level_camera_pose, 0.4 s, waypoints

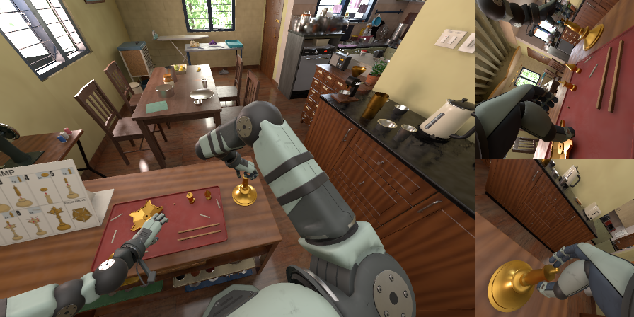R 36 546 421, 0 100 0, 100 0 1, 38, tips 13 13 104, 20 64 105, 5 64 105, -8 34 52. L -279 597 216, -10 91 40, -32 36 -88, 52, tips 13 -7 105, 18 -72 105, 3 -72 105, -10 -72 102. Base. Head -27 46. Camera 1548, 0 72 70, 100 0 0
R509636355500600500600500501038t500500500i500500500m500500500r500500500 L430649304490591540468536412052t500500500i500500500m500500500r500500500 B500500500 E500500

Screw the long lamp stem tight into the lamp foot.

R509636355500600500599500510038t500501500r500499503
